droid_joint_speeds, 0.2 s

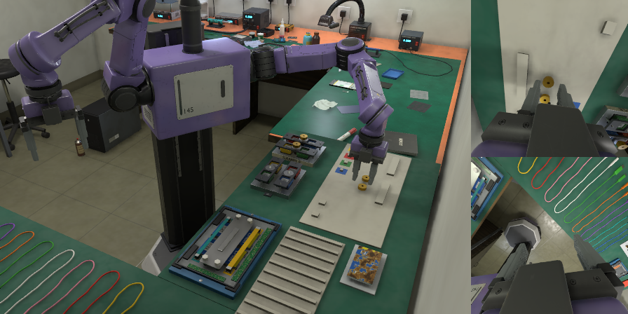R joints 165 -15 -51 105 49 -93 -27, 365 -459 1090, 0 0 -100, 0 -100 0, 94. L joints 108 59 65 95 -52 -96 6, 529 322 848, -1 0 -100, -83 -56 1, 36. Torso joints 656. Base. Camera 1260 -489 1563, -75 40 -53, 47 88 -1

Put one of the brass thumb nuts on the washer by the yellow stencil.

[0.00, 0.00, 0.00, 0.00, 0.00, 0.00, 0.00, 0.00, 0.01, 0.00, -0.01, 0.00, 0.00, 0.00, 0.00, 0.62, 0.000, 0.000, 0.000, 0.00]
